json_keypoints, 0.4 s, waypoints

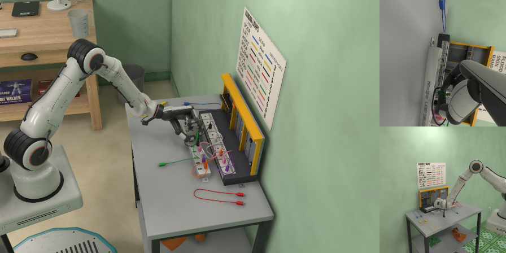R 733 49 849, 29 -82 -49, 96 27 11, 0, tips 25 52 154, 27 79 157, 9 64 89, -15 61 79, -31 60 72. Base. Camera 66 -1074 2033, 37 66 -65, 89 -45 4
{"arm": {"points": [698.0, 147.5, 907.0, 723.0, 45.8, 847.5, 742.1, 51.2, 849.7], "thumb": [24.9, 51.5, 154.2], "index": [26.8, 79.2, 156.6], "middle": [9.0, 63.8, 89.1], "ring": [-14.8, 61.3, 78.9], "little": [-31.4, 60.0, 71.9]}, "base": [0.0, 0.0, 0.000]}

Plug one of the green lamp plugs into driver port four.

{"arm": {"points": [697.0, 145.7, 900.9, 722.1, 44.0, 841.5, 741.3, 49.4, 843.7], "thumb": [26.8, 68.8, 145.5], "index": [29.5, 62.3, 146.7], "middle": [9.1, 63.8, 89.2], "ring": [-14.3, 61.8, 79.3], "little": [-31.3, 59.9, 71.3]}, "base": [-0.1, 0.1, 0.000]}
